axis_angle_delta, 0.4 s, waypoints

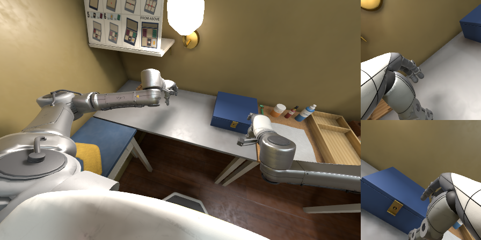R 534 -192 140, 43 -1 -90, 90 -3 43, 46, tips 12 8 134, 16 94 135, 7 47 80, -11 44 72. L 633 222 133, 10 -1 -99, -99 12 -10, 69, tips 12 -8 134, 26 -94 135, 7 -93 135, -11 -43 71. Base. Camera 128 21 604, 60 17 -78, 28 -96 0

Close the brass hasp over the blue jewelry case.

done
